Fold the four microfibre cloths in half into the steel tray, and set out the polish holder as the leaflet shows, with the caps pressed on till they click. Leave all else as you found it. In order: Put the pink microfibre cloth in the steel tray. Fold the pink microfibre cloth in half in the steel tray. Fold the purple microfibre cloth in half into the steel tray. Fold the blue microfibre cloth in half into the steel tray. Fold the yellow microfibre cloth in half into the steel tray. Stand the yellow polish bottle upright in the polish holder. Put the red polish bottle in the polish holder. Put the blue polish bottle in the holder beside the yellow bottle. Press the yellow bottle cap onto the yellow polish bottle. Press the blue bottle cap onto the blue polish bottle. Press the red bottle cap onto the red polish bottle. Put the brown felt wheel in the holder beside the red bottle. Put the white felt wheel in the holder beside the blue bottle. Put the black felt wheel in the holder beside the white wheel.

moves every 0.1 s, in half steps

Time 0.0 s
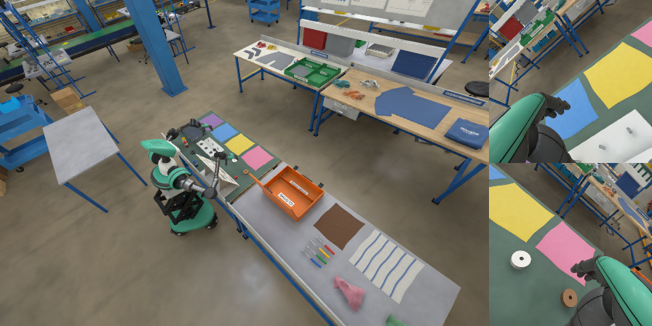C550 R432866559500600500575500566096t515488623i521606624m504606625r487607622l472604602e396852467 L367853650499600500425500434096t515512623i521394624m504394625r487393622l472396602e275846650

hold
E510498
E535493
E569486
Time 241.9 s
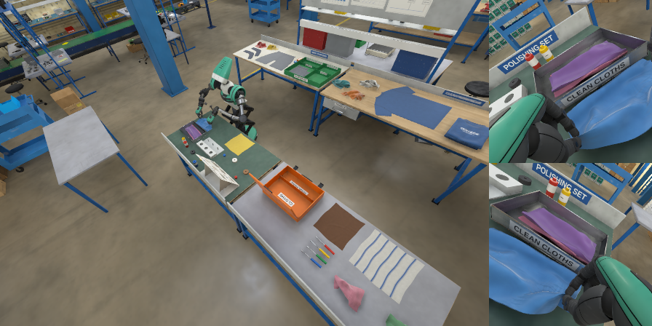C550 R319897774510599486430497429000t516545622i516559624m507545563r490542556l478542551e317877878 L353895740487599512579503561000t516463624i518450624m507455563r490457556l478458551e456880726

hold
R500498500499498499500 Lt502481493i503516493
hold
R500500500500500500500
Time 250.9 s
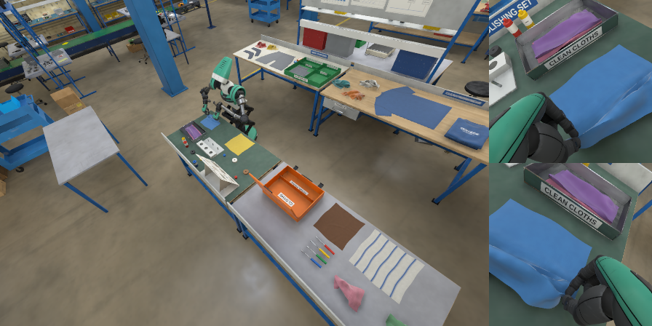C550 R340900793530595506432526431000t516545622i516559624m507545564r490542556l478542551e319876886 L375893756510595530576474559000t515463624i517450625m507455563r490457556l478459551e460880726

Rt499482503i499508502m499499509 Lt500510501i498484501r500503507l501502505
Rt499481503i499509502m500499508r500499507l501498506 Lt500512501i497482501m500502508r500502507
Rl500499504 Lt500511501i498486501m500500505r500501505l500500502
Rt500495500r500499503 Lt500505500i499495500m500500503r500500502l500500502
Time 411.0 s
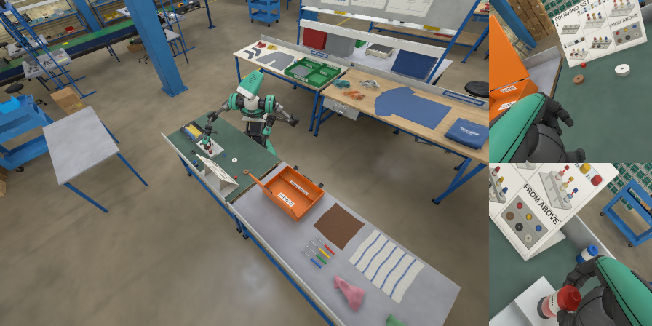C550 R365883626501600500450500414031t514523624i524569625m507569625r490543556l478542551e369862728 L512866630480598499543509590023t515479624i515427625m506457574r490460566l479461560e595867686

R500508500t503516496
R499506501
R500506500
R500506500
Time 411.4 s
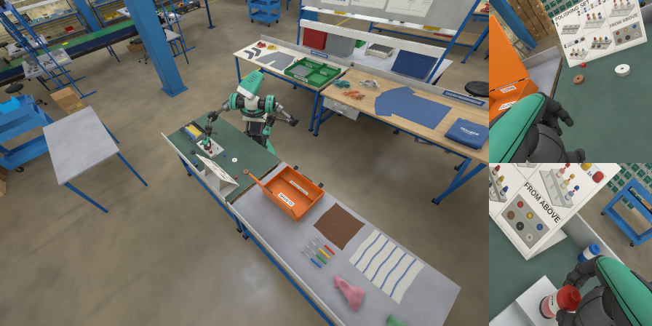C550 R365885626502600499449500414031t516523624i524569625m507569625r490543556l478542551e369863729 L512866630480598499543509590023t515479624i515427625m506457574r490460566l479461560e595867686

R500508500
R500510500e495496506
R500510500e496498507
R499508501
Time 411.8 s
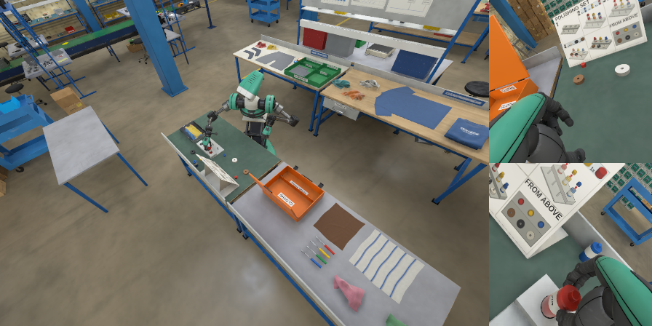C550 R365887626502600499449501414031t516523624i524569625m507569625r490543556l478542551e368863729 L512866630480598500543509590023t515479624i515427625m506457574r490460566l479461560e595867686

R501508501
R501510501
R500510500
R500510500
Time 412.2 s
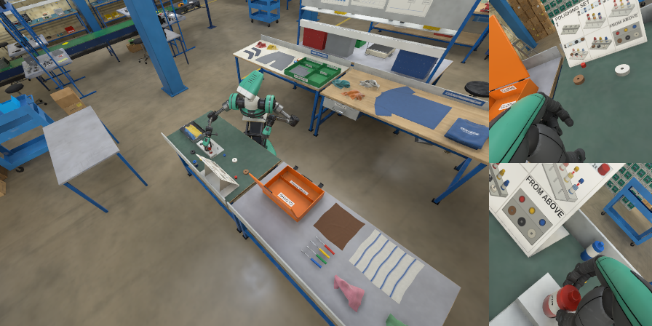C550 R365889626502600499449500414031t516523624i524569625m507569625r490543556l478542551e369863730 L512866630480598499543509590023t515479624i515427625m506457574r490460566l479461560e595867686

R500508500
R500508500
R501508501
R501510501
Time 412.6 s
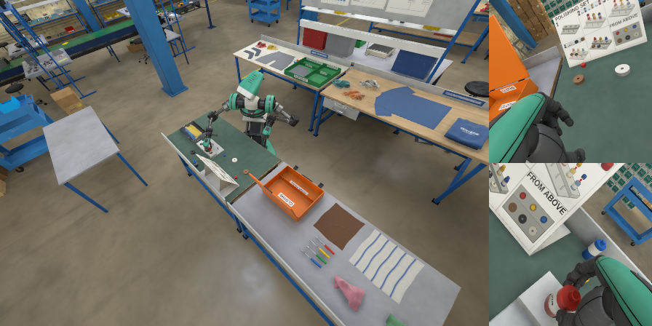C550 R365892626502600499449500414031t516523624i524569625m507569625r490543556l478542551e369864730 L512866630480598499543509590023t515479624i515427625m506457574r490460566l479461560e595867686

R500508500
R500510500
hold
R500498500
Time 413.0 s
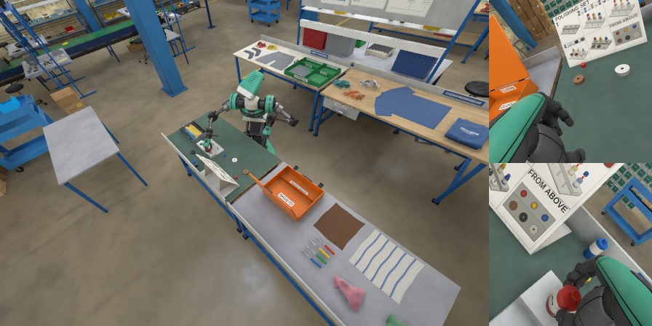C550 R365893626502600499449500414031t516523624i524569625m507569624r490543556l478542551e369865731 L512866630480598499543509590023t515479624i515427625m506457574r490460566l479461560e595867686

hold
hold
hold
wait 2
R500500503t501515497m499494499
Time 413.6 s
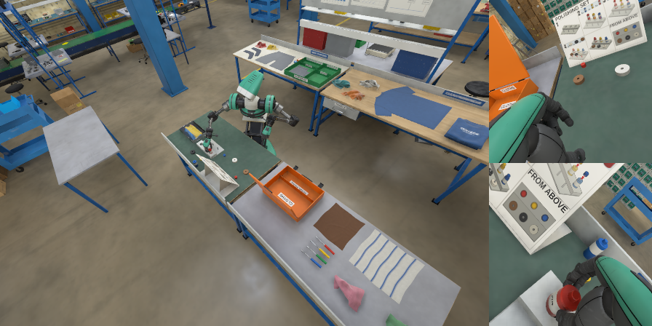C550 R365893626502600499449500414031t516523624i524569625m507569624r490543556l478542551e369865730 L512866630480598499543509590023t515479624i515427625m506457574r490460566l479461560e595867686

Rt501507499i499496499m500497500
Rt500499500i500501500m501500500
Rt500499500m501501500
Rt500499500i500502500m500502500
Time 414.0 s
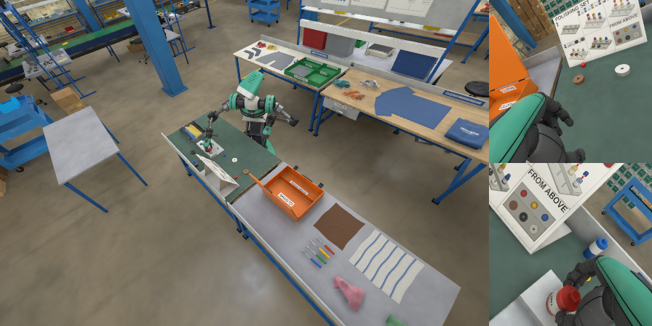C550 R365893627502600499449500414034t516521624i524570625m507570625r490543556l478542551e369865731 L512866630480598499543509590023t515479624i515427625m506457574r490460566l479461560e595867686

Rt500499500i500502500m500503500
Rt500497500i500504500m500504500
Rt500491500i500510500m500509500r500498504l500498504
Rt500490500i500511500m499511500r500499503l500499503
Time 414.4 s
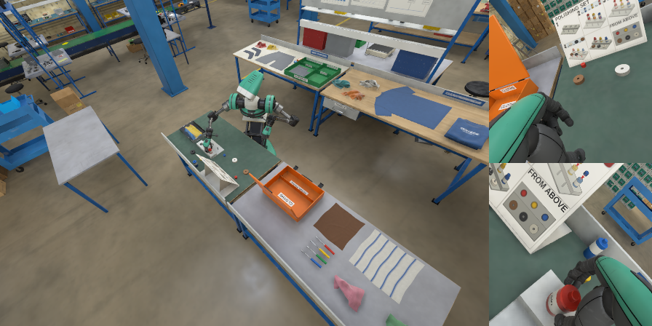C550 R365893627502600499449500414047t516515625i524578626m507577625r490542558l478541553e369865731 L512866630480598499543509590023t515479624i515427625m506457574r490460566l479461560e595867686

Rr500498507l501498506
Rr500499504l500500503
Rr500500504l500500503
Rr500500502l500500502
Rt499500500r500500502
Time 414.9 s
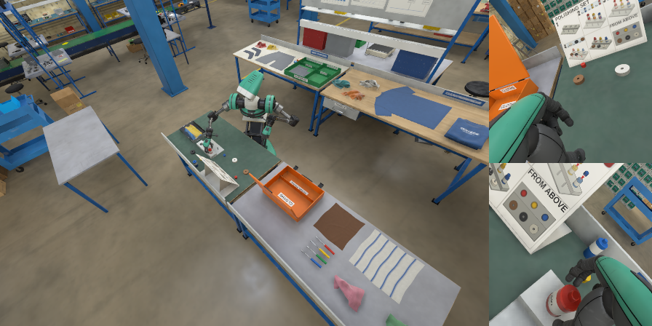C550 R365893627502600499449500414058t516510624i524583625m506583625r490541564l478540558e369865731 L512866630480598499543509590023t515479624i515427625m506457574r490460566l479461560e595867686

hold
Rr500500502l501500501
Rr500499501
Rr500499501
R500494500l500499501
R500488500
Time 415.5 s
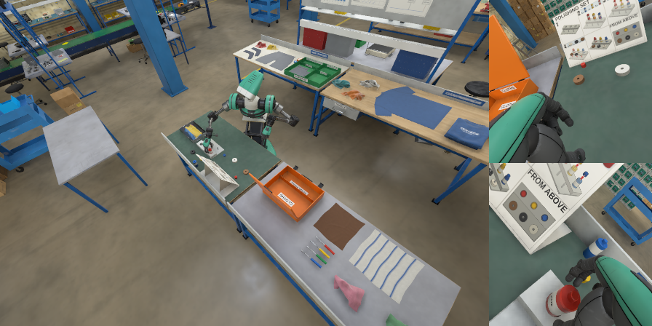C550 R365892626502600499449500414058t515510624i524583625m506583625r490540566l479539560e369864731 L512866630480598499543509590023t515479624i515427625m506457574r490460566l479461560e595867686

R500476500
R500466500
R500460500
R501458501
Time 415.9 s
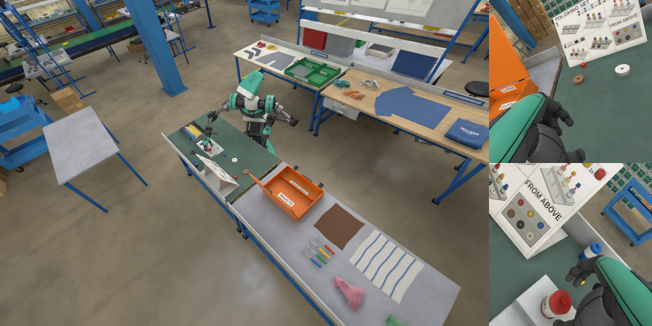C550 R365885626502600499449500414058t515510624i524583625m506583625r490540566l478539560e369863729 L512866630480598499543509590023t515479624i515427625m506457574r490460566l479461560e595867686

R501460501
R500464500
R500468500502494504500
R499470499502488507500
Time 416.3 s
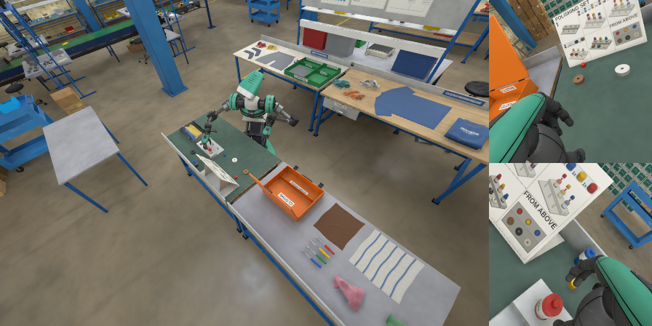C550 R365878626500600500452500412058t515510624i524583625m506583625r490540566l478539560e368861727 L512866630480598499543509590023t515479624i515427625m506457574r490460566l479461560e595867686

R497474500503486508500
R494474500505486510500
R490476499503486511500
R490478499502486510500
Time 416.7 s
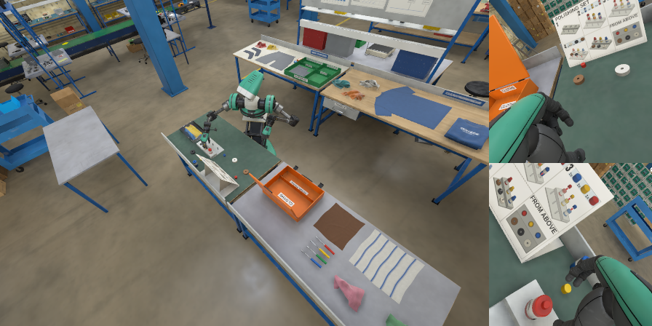C550 R363873626493600502461499408058t515510624i524583625m506583625r490540566l478539560e368858726 L512866630480598499543509590023t515479624i515427625m506457574r490460566l479461560e595867686

R489478498503484508500
R487480499503484508500
R486484498503486508500
R484486499503486508500
